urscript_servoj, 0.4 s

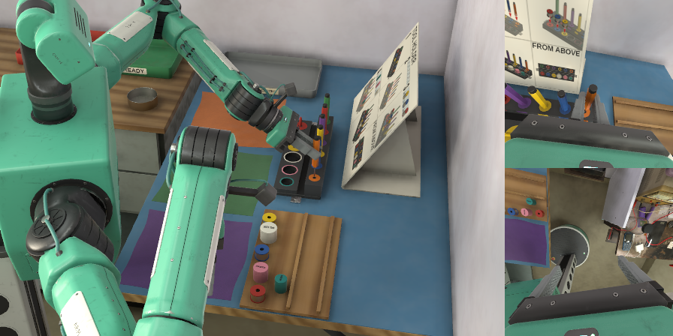R joints 115 77 -69 138 -45 115 -107, 277 -325 334, -8 0 -100, -1 -100 0, 110. L joints 88 62 -103 127 28 -47 71, 603 212 123, 77 -29 -57, -35 -94 0, 14. Torso joints 559. Base. Camera 209 -1170 1158, 14 78 -60, 99 -17 0
servoj([2.0061, 1.3410, -1.2038, 2.4071, -0.7921, 2.0090, -1.8618]) # right
rq_move(0) # right
servoj([1.5439, 1.0830, -1.8027, 2.2141, 0.4913, -0.8257, 1.2429]) # left
rq_move(222) # left
set_torso([0.559])
set_base([0.000, 0.000, 0.0000])

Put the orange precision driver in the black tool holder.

servoj([1.4886, 1.0756, -1.8011, 2.1980, 0.4257, -0.8121, 1.2703]) # left
rq_move(233) # left
